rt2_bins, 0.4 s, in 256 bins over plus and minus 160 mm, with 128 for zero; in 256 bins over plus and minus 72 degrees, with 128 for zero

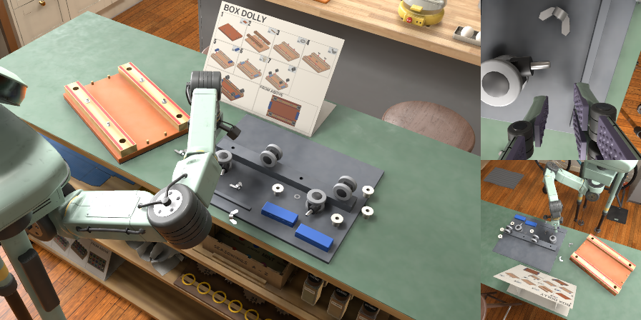R 620 -111 962, 0 1 -100, -94 -33 -1, 24. Base. Camera -69 -778 1894, 56 45 -69, 65 -76 2

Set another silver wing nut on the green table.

0 103 68 124 128 128 54 205 128 128 128
